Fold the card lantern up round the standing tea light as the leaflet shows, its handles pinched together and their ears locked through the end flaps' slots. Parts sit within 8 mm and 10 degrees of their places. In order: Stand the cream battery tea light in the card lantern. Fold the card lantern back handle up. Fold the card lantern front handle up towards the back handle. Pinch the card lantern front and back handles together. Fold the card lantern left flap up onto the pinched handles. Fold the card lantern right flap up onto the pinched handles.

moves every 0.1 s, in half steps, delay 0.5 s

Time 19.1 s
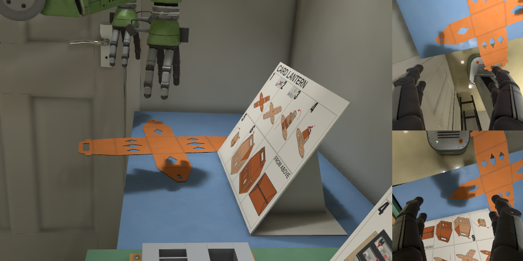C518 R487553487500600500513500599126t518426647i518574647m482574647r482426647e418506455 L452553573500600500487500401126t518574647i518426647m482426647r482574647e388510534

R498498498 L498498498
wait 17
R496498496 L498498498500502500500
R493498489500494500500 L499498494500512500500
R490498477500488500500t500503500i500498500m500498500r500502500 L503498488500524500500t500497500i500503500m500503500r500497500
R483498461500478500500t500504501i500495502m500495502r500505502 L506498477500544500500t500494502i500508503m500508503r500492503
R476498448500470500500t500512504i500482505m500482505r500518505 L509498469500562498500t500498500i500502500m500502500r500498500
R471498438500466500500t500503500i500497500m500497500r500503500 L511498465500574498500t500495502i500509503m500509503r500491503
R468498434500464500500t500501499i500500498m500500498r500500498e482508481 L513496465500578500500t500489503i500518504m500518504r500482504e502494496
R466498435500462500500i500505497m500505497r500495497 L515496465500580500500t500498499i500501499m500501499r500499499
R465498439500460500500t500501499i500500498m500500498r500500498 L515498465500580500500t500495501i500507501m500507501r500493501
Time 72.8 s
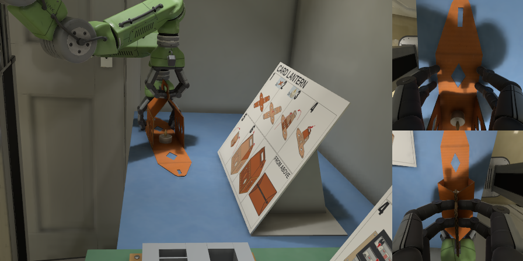C518 R486574538500600500403500477000t518491628i518507626m482507627r482491628e434529484 L478604573500600500597500524069t518543646i518459647m482450647r482543645e402536576

Rm500492497 L488492551510500503500t500497493i500501493m500501493r500499493
L488494551510500503500t500497495i500503493m500503493r500497493
L486496551508500501500i500504493m500504493r500496493
L486498551508500501500i500504493m500504493r500496494
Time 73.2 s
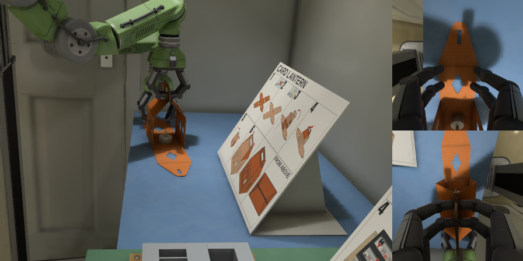C518 R487575538500600500403500477000t518491628i518507626m482507627r482491628e434529484 L476601580500600504597499524059t518539645i518464645m482463645r482536645e400535576

L488506549t500499498i500502496
L490512543504500502500t500497497m500501498
L493514531t500496498i500502499m500502499r500498499
L496510520t500496501i500506498m500507498r500494498
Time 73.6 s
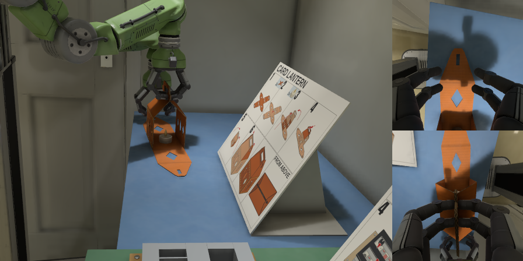C518 R487575538500600500403500477000t518491628i518507626m482507627r482491628e435529484 L474599591498599510597499524055t518536636i518465636m482465636r482535635e399535575

Lt501500500i500500501m500500501r500501500
Lt500500498i500498501m500498501
Lt500501497i500497501
Lm500498500
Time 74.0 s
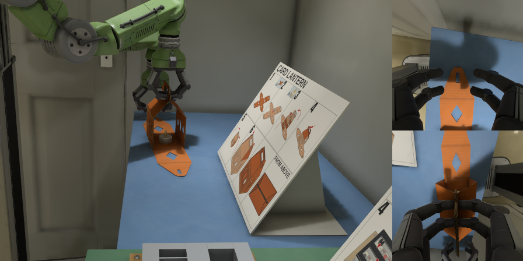C518 R487575538500600500403500477000t518491628i518507626m482507627r482491628e435529484 L471601601497599513597500523050t518534633i518468631m482468631r482532631e398536574

Rr500510494
hold
L500506500
Rm500493497 L500516500
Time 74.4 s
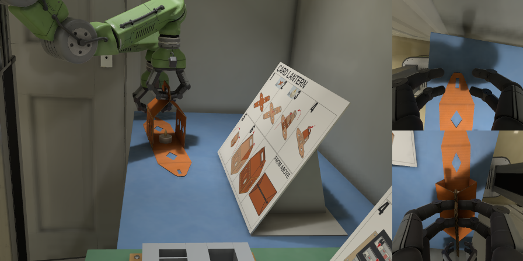C518 R487575538500600500403500477000t518491628i518507626m482507627r482491628e434529484 L471602603497599514597500523047t518532632i518469631m482469631r482531630e399537574

L498522498
L498524498
L500522498
Ri500494496 L500516500t500499500i500501500m500501500r500499500
L498510500t500494500i500507500m500507500r500493500
L498506500t500488500i500512500m500512500r500488500
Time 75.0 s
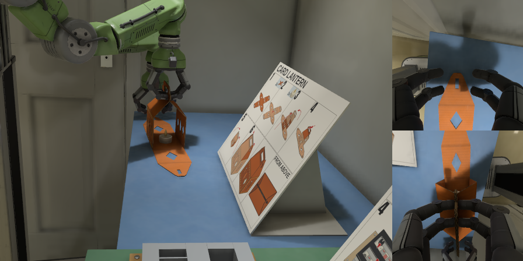C518 R487575538500600500403500477000t518491628i518507626m482507627r482491628e435529484 L471603603497599514597499523048t518532631i518468631m482468631r482532630e399537574

Li500511500m500512500r500488500
Lt500496499i500505499m500505500r500495500
Lt500499500i500503500m500500499r500501500
Li500502500m500500499
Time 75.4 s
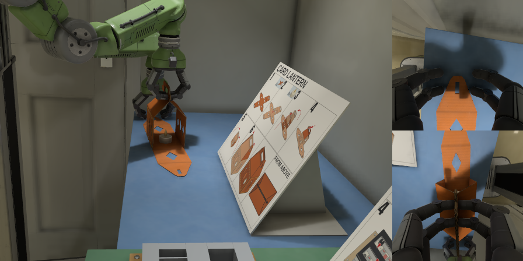C518 R487575538500600500403500477000t518491628i518507626m482507627r482491628e434529484 L471607602497599514597500523048t518532631i518468631m482468631r482532630e399538574

Lt500499500
Li500501500r500499500
Lt500500499i500503499m500504500r500496499
Lt500499499i500505498m500506499r500494499
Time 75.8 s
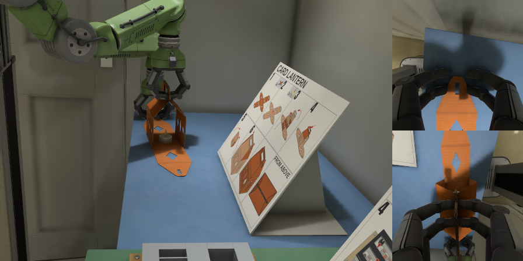C518 R486575538500600500403500477000t518491628i518507626m482507627r482491628e435529484 L471608603497599514597499523026t518521631i518479631m482474631r482526631e399538574

Lt500499499
Lr500494498
Rm500493498 L500500498
L500494498
L500482498r500494498
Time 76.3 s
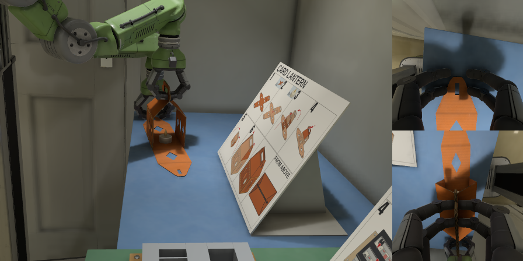C518 R487575538500600500403500477000t518491628i518507626m482507627r482491628e434529484 L471608603497599514597499523023t518521630i518482630m482474630r482526630e399538574

L500466496498500498500
L501450492496500498500
L503440486492500499500
L506432477490500499500
L508430471488500497500
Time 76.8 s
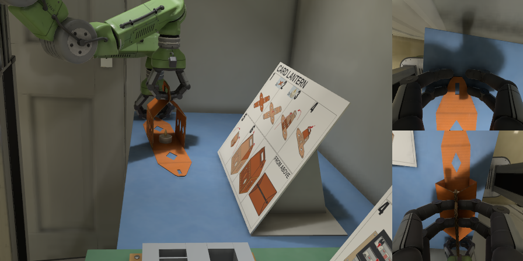C518 R487575538500600500403500477000t518491628i518507626m482507627r482491628e434529484 L471608603497599514597500523019t518520629i518485629m482474630r482526631e399538574

L509432465486500495500
L509436459482500496500
L512442451480500496500
L513448445478500496500
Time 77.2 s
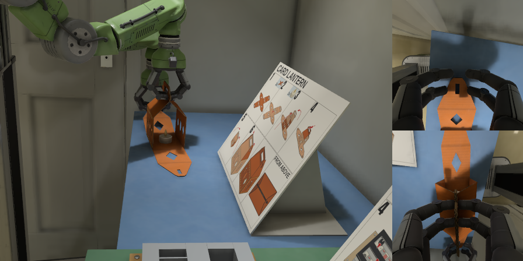C518 R487575538500600500403500477000t518491628i518507626m482507627r482491628e434529484 L471598601498599511597499523019t518520629i518486629m482474630r482526631e398536574

L513454441476500496500i500501499m500506498r500493497
L515462437473500494500t500499499i500502499r500493497
L515470437473500494500m500507497r500492497
L515476437478500496500t500496498i500505498m500509497r500491497
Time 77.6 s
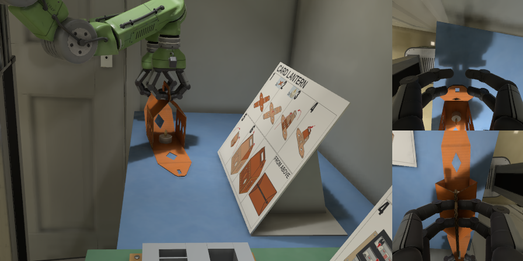C518 R487575538500600500403500477000t518491628i518507626m482507627r482491628e434529484 L473585594501600501597499524019t518520629i518486629m482475630r482526631e399531574

L513484443482500496500t500495499i500504498m500507498r500493498
L512488449486500497500t500495500m500506499r500494499
L510494457490500497500t500503503i500491504m500497504r500504504
L509496463494500499500m500495504
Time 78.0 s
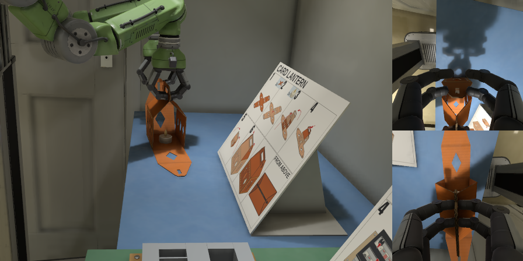C518 R487575538500600500403500477000t518491628i518507626m482507627r482491628e434529484 L476575582505599485597499524018t518520629i518486628m482477630r482523629e399527574

L505498469t500504502
L504498476
L504500482
L505500484
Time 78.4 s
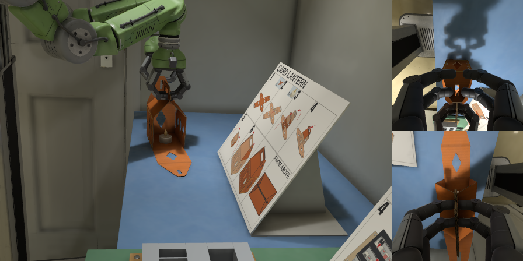C518 R487575538500600500403500477000t518491628i518507626m482507627r482491628e434529484 L479571570508596473597499524009t518515628i518490626m482486627r482514627e400525575

Ri500493495 L503500488
L501500492
L499500494
hold
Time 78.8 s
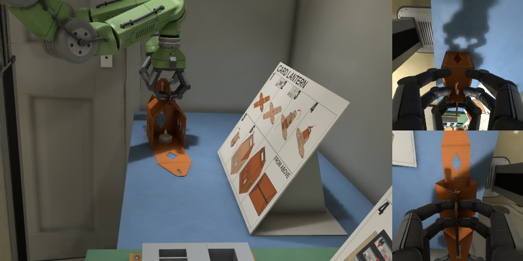C518 R487575538500600500403500477000t518491628i518507626m482507627r482491628e434529484 L480571563508595471597499524022t518519631i518481631m482481631r482519631e400525575

hold
Ri500494496m500494499r500509494 L501500494t500501500
Rt500501500i500497499m500497500r500504498 Lt500502500i500498500m500498500r500502500
Rt500499500i500501500m500499500r500500501
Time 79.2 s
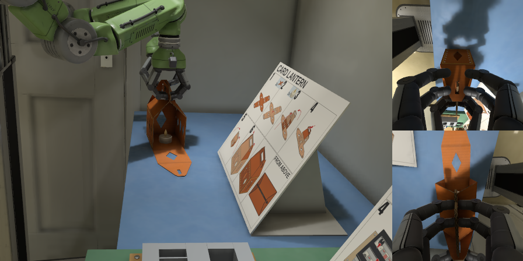C518 R487575538500600500403500477000t518491628i518507626m482507627r482491628e434529484 L481571561508595470597499524022t518519631i518481631m482481631r482519631e401525576

Ri500501500m500499500r500501500 Lm500497500r500503500
Ri500501500m500500501r500501500 L500500496m500497501
R498504500m500501500r500499500 Lt500503500i500497500m500494501r500506501
R498502498t500499500 L500500498t500501500i500499500m500495502r500504501
R498500498t500496500i500504500m500504500r500496500 Lt500505500i500495500m500490502r500509501
R498498498t500498500i500502500m500502500r500498500 Lt500501500i500499500m500494502r500504501
R500496496t500494501i500507501m500508501r500494501 L498500500t500506500i500494500m500492500r500505500
R499496490t500499501i500503502m500504502r500498501 L498500502t500501500i500499500m500501500r500498500
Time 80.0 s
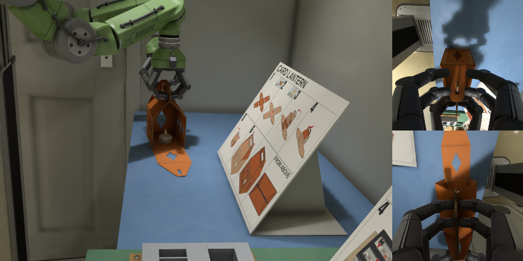C518 R487575538500600500403500477002t518489628i518508626m482507627r482490628e434530484 L481571561508595470597499524026t518521631i518479631m482480629r482520630e401525576

R502496480t500493502i500509504m500509503r500493502 Lt500506501i500494500m500498499r500503500
R507496467500498500500t500499501i500503503m500503502r500498501 Lt500505501i500494500m500498500r500504500
R510496455t500494501i500508502m500507501r500493501 L500500496t500505500
R510496451t500500501i500502501m500501501r500499501 L501504488
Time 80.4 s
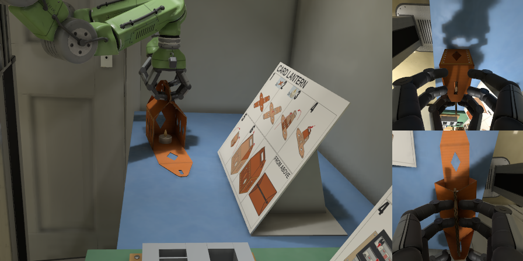C518 R487575538500600500403500477007t518487628i518510626m482510627r482488628e434529484 L481571561508595470597499524033t518525631i518476631m482473631r482527631e401525576

R512496449t500495501i500506501m500506501r500494501 L502506480m500499500
R512498449t500492502i500508501m500508501r500492501 L504508476
R513506445t500492501 L504508478
R513520441496500498500t500501500i500499500m500499500r500501500 L503506486t500499500i500501500r500499500
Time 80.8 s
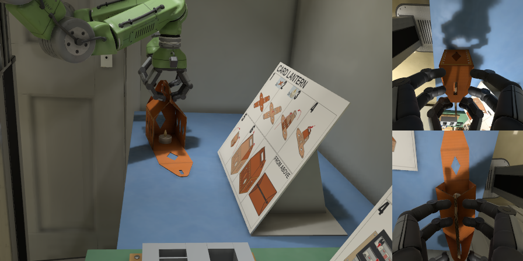C518 R487574534500600500403500477019t518482630i518517629m482517630r482483630e433529483 L481571561508595470597499524043t518530631i518471631m482470631r482529631e401525576

R514538433492500499500t500499499i500502500m500502500r500498500 L501504492t500496500i500505500m500504500r500495500
R516554426490500497500t500502500i500499500m500499500r500501500 L500502496
R518566422490500497500t500494500i500506500m500506500r500494500 L498502498r500495500
R518568422488500497500t500494500i500507500m500507500r500493500 Lt500494500i500505500m500506500r500495500
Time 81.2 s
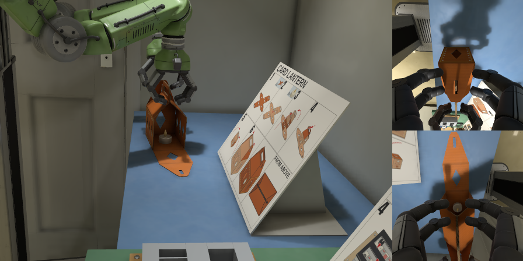C518 R490574524500600500403500477029t518477631i518522631m482522631r482477631e430528479 L482572558508595470597499524048t518532631i518468631m482468631r482532631e401526576

R518566422488500497500r500494500 Li500505500r500495500
R518566422490500495500 Li500505500m500506500r500495500
R516556430492500495500t500499500 Lt500498500i500505500m500506500r500495500
R513546441494500497500 Lt500498500i500505500m500506500r500495500
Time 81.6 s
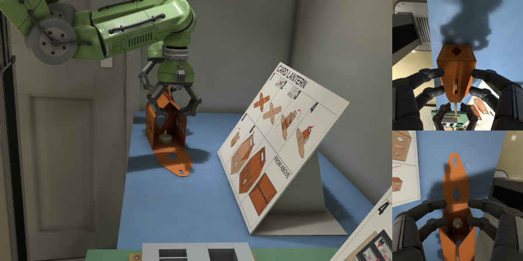C518 R493581510500600496403499477034t518474631i518525631m482525631r482474631e426530477 L483574556508595470597499524042t518529631i518471631m482471631r482528631e402526576

R510530455 Lt500498500i500505500m500506500r500495500
R508518471 Lt500497500i500505500m500506500r500495500
R503508484 Lt500496500i500505500m500506500r500495500
Lt500496500i500505500m500506500r500495500
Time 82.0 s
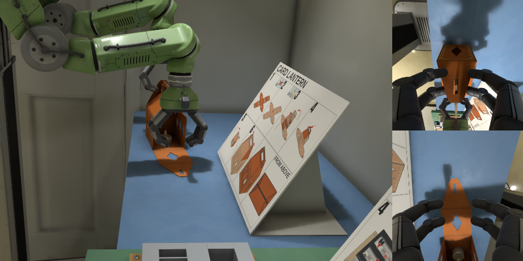C518 R497594494502599489403499477047t518469631i518532631m482532631r482468631e423534478 L483574556508595470597499524032t518524631i518476631m482476631r482523631e402526576

Lt500496500i500505500m500506500r500495500
Lt500496500i500505500m500506500r500495500
Lt500496500i500505500m500506500r500495500
Lt500495500i500505500m500506500r500495500
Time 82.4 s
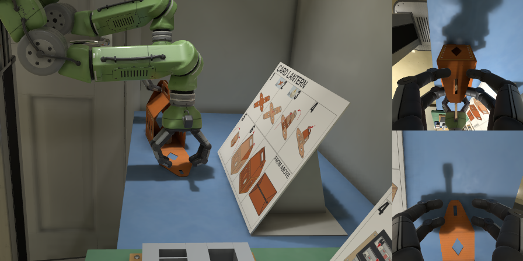C518 R500602484503599487403500477047t518468631i518532631m482532631r482468631e422535478 L483574556508595470597499524024t518521631i518482631m482483631r482517631e402526576

L498502500t500495500i500506500r500495500
L498504500t500495500i500506500m500500499r500500499
R500500500 Lt500495499r500500499
Lt500495499
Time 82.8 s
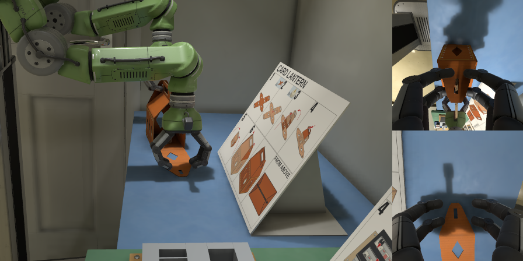C518 R500602484503599487403500477047t518468631i518532631m482532631r482468631e422536478 L483574556508595470597499524013t518516631i518487631m482490631r482512631e402526576

Lt500495500
Lt500499499i500503498m500503499r500497499
Lt500499498i500505497m500504498r500496498
Lt500499498i500506497m500505498r500495498
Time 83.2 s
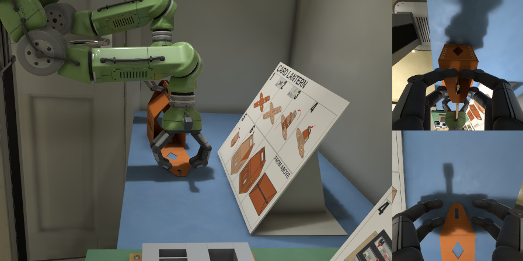C518 R500602484503599487403500477047t518468631i518532631m482532631r482468631e422536478 L483574556508595470597499524001t518511631i518493631m482493632r482509631e401527576

hold
R498498500
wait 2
R502506496
R503516494
R503522494 Li500503497
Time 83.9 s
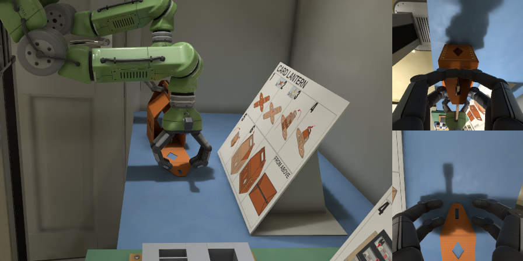C518 R500602484503599487403500477047t518468631i518532631m482532631r482468631e422536478 L482574556508595470597499524000t518508631i518496631m482493631r482509630e401527576

R502522496
R498518498 Lt500499498
R498512500t500502500i500497500m500497500r500502500 Li500503498
R498508500t500508500i500492500m500492500r500508500 Lt500499499
R498506500t500511500i500489500m500488500r500511500
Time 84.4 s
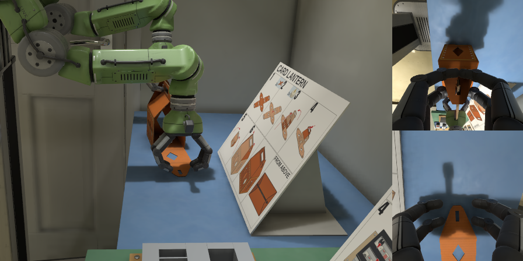C518 R500604483503599487403500477048t518468631i518532631m482532631r482468631e423536479 L482574556508595470597499524000t518508631i518496631m482493631r482509630e401527576

Rt500506500i500490500m500489500r500511500
Rt500503500i500495500m500495500r500505500
R498504498i500496500m500500499r500500499
Rm500500499r500500499
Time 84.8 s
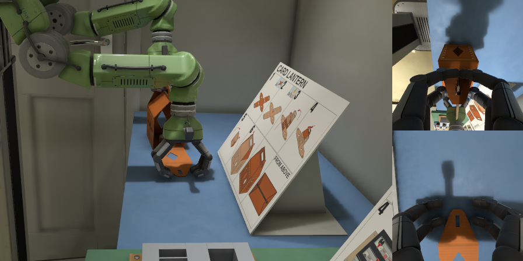C518 R501607483503599487403500476046t518469631i518531631m482531631r482469631e423537479 L482574556508595470597499524000t518509630i518496630m482493631r482509630e401527576

Rt500502500
Rt500499499i500498499m500499500r500501500
Rt500501499i500495498m500495499r500505499
Rt500501498i500495497m500494498r500506498
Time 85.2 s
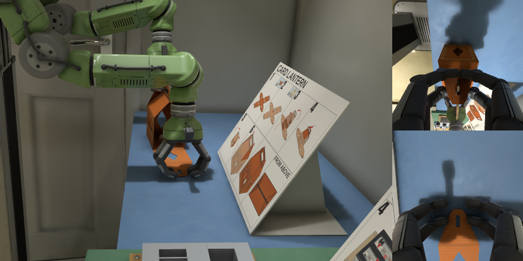C518 R501608483503599487403500476027t518477631i518521631m482524631r482476631e423537479 L482574556508595470597499524000t518509630i518496630m482493631r482509630e401527576

Rt500503499i500495498m500493499
Rt500502499
R498498500
R498490500
R498476500m500494498r500507498 Lt500499499
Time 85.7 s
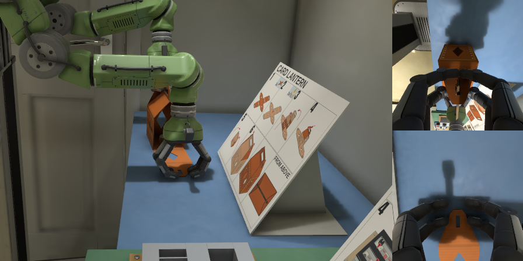C518 R501608483503599487403500477024t518478630i518518630m482524630r482475630e423537479 L482574556508595470597499524000t518509630i518496630m482493631r482509630e401527576

R498462504
R497446510504498502500
R493436515506498501500
R494430521508500503500
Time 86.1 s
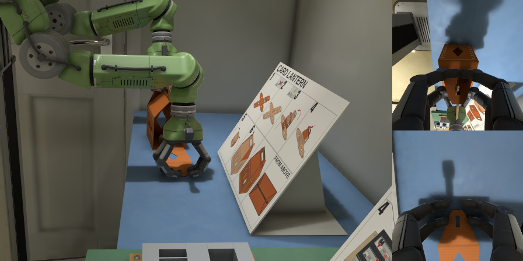C518 R501608483503599487403500477016t518480629i518513628m482524630r482475630e423537479 L482574556508595470597499524000t518509630i518496630m482493631r482509630e401527576

R492430529510500503500
R491432537512500505500
R490438543514500505500
R486444549516500505500
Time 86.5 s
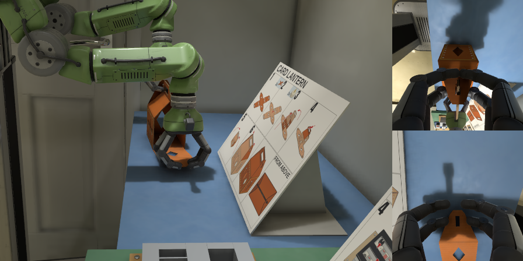C518 R500601483503599487403500476016t518481629i518513628m482524631r482475631e422535479 L483574556508595470597499524000t518509630i518496630m482493631r482509630e401527576

R484450553516500505500e506478499 Le500502500
R483456560519500506500m500494498r500507498
R483462562519500506500t500501499i500499499m500493497r500508497
R483472564518500504500i500498499m500492497r500508497 Li500502499
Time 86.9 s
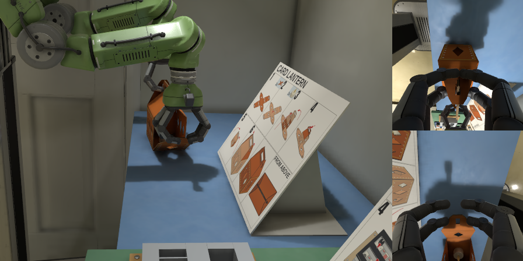C518 R499587489502600494403500476016t518481629i518513628m482523631r482476631e423531478 L482574556508595470597499524000t518509630i518496630m482493631r482509630e401527576

R485478561518500504500t500502500i500497499m500492497r500508497
R487484555514500505500t500500502i500507503m500501502r500499502
R486488547510500503500m500503503
R487494539
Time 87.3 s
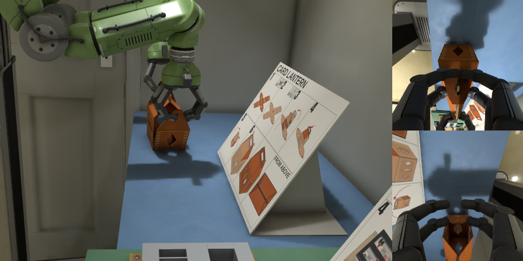C518 R496576500499600506403500476016t518481629i518513628m482523630r482477630e424527478 L483574556508595470597499524000t518509630i518496630m482493631r482509630e401527576

R491496533504500500500
R492498527
R494500523
R494500519
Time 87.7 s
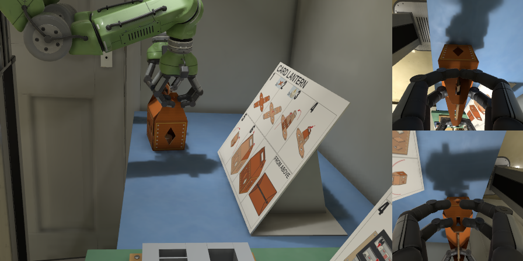C518 R493571513495598517403499476013t518482629i518512628m482516628r482484628e425528478 L482574556508595470597499524000t518509630i518496630m482493631r482509631e401527576

R495500514
R497500510
R499500506
hold
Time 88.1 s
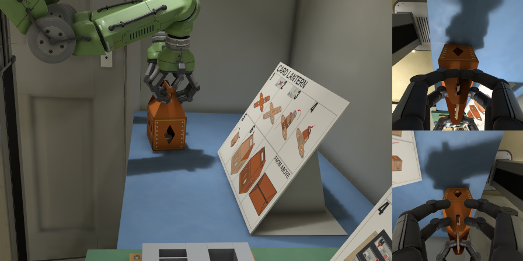C518 R491570521495598520403500476021t518481630i518519630m482519630r482481630e426529478 L482574556508595470597499524000t518509630i518496630m482493631r482509631e401527576

hold
hold
Lt500500499i500500499m500503499r500497499
Lt500502500i500495500m500499499r500500499
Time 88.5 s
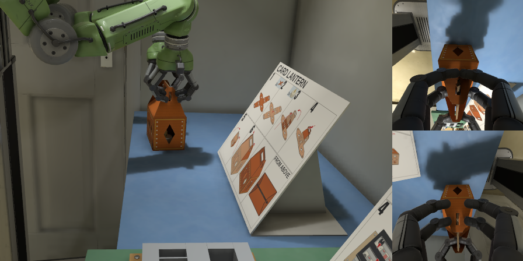C518 R490570524495598520403500476021t518481630i518519630m482519630r482481630e427529478 L482574556508595470597499524000t518509630i518496630m482493631r482509631e401527576

Lt500503501i500492501m500497500r500501500
Rt500498500i500502500m500502500r500498500 Lt500503501i500492501m500496500r500502500
Rt500495500i500504500m500504500r500495500 Lt500504501i500493501m500495500r500504500
R498500498t500496500i500504500r500496500 Lt500502500i500497500r500503500
Lm500498500
hold
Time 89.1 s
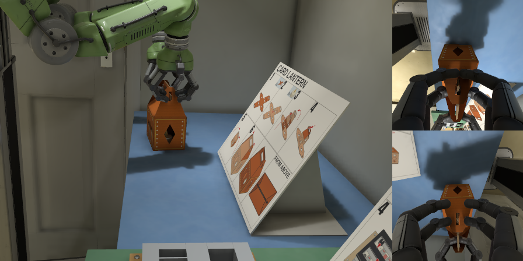C518 R490570524495598520403500476021t518481630i518519630m482519630r482481630e427529478 L482574556508595470597499524000t518510630i518495630m482493631r482509631e401527576

hold
Rt500498500i500502500m500502500r500498500 Lt500501500i500498500m500498500r500502500
R500498498t500497500i500503500m500503500r500497500
R500498496m500503500 L500498500t500502500i500498500m500497500r500503500
